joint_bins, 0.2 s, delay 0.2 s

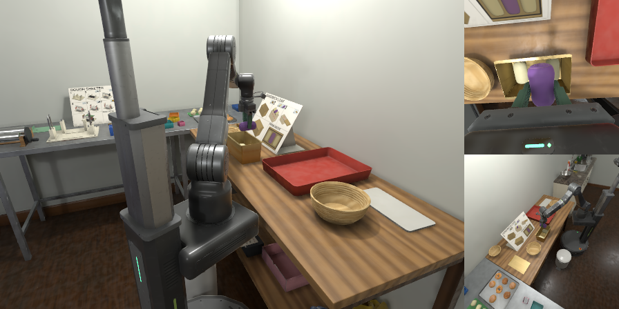R joints -38 49 59 0 70 60, 595 337 186, 3 1 -100, -37 -93 -2, 45. Torso joints 509. Base. Camera -434 -629 615, 63 67 -39, 72 -69 -1

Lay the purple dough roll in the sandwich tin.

126 130 125 128 130 130 101 128 128 128 128
